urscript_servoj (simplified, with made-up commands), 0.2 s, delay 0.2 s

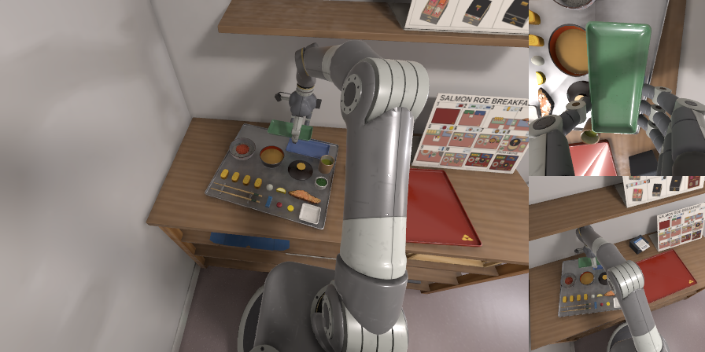R joints -8 42 10 74 -28 75 2, 698 163 143, 0 1 -100, 100 -9 0, 77, tips 0 -54 176, 30 47 178, 0 47 178, -30 47 178. Torso joints 748. Base. Camera 11 171 766, 56 11 -82, 19 -98 0
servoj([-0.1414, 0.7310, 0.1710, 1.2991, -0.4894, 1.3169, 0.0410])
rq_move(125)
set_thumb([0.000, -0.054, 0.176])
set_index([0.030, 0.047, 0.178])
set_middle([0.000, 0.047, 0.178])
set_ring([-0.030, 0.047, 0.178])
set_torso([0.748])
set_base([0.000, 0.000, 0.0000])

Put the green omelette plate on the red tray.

servoj([0.0564, 0.6172, 0.1963, 1.4973, -0.4608, 1.2232, -0.1419])
rq_move(150)
set_thumb([0.000, -0.034, 0.174])
set_index([0.030, 0.034, 0.177])
set_middle([0.000, 0.035, 0.177])
set_ring([-0.030, 0.035, 0.177])
set_base([0.000, 0.000, 0.0001])
